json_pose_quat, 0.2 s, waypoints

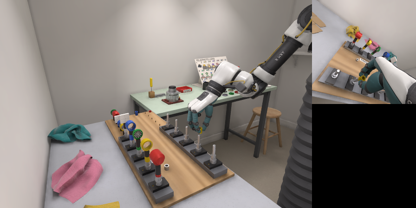R 440 -408 143, 0 0 -100, 87 -50 0, 9, tips 15 32 124, 24 55 126, 6 57 125, -10 43 56, -22 42 51. Base. Camera 979 -102 459, -67 -66 -34, -69 72 -4
{"arm": {"position": [0.440, -0.408, 0.143], "rotation": [0.001, 0.865, 0.502, -0.001], "gripper": 0.009, "thumb": [0.015, 0.032, 0.124], "index": [0.024, 0.055, 0.126], "middle": [0.006, 0.057, 0.125], "ring": [-0.010, 0.043, 0.056], "little": [-0.022, 0.042, 0.051]}, "base": [0.000, 0.000, 0.000]}

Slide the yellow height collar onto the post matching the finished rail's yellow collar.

{"arm": {"position": [0.441, -0.408, 0.138], "rotation": [0.001, 0.865, 0.502, -0.002], "gripper": 0.000, "thumb": [0.017, 0.046, 0.120], "index": [0.022, 0.047, 0.123], "middle": [0.006, 0.049, 0.122], "little": [-0.021, 0.041, 0.052]}}
